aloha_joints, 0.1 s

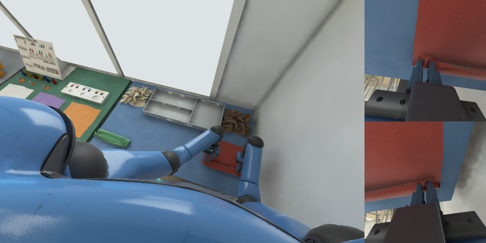R joints 7 4 82 -2 -111 -6, 363 -257 31, -42 1 -91, -1 -100 0, 9. L joints -36 21 59 15 -101 35, 368 -62 32, -42 0 -91, -2 -100 1, 14. Torso joints 806. Base. Camera 95 20 896, 49 15 -86, 29 -96 0
[-0.628, 0.370, 1.029, 0.256, -1.756, 0.612, 0.15, 0.114, 0.078, 1.428, -0.043, -1.941, -0.107, 0.10, 0.806, 0.000, 0.000, 0.000]

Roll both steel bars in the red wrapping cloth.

[-0.619, 0.363, 1.039, 0.253, -1.761, 0.604, 0.34, 0.124, 0.081, 1.424, -0.048, -1.940, -0.118, 0.34, 0.806, 0.000, 0.000, 0.000]
